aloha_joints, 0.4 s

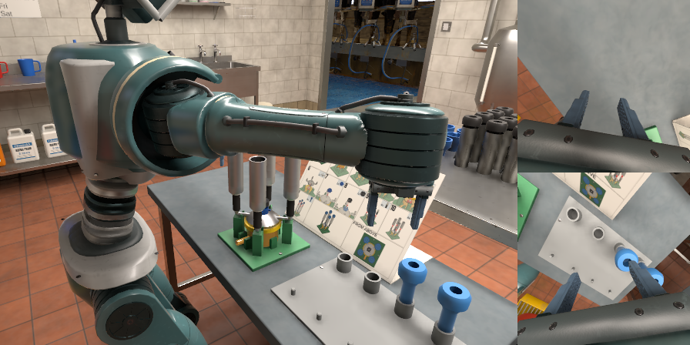R joints 99 66 -108 101 -88 80 -16, 446 -352 218, -1 0 -100, 77 -64 -1, 78. L joints 93 72 -117 116 80 -68 -82, 369 330 134, 0 0 -100, 79 -62 0, 46. Torso joints 433. Base. Camera -132 -722 601, 50 76 -40, 84 -55 1
[1.621, 1.251, -2.037, 2.031, 1.396, -1.190, -1.430, 0.42, 1.732, 1.150, -1.885, 1.769, -1.531, 1.399, -0.272, 0.70, 0.433, 0.000, 0.000, 0.000]

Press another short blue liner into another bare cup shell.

[1.624, 1.253, -2.036, 2.033, 1.397, -1.194, -1.430, 0.42, 1.675, 1.141, -1.970, 1.587, -1.529, 1.270, -0.445, 0.70, 0.432, 0.000, 0.000, 0.000]
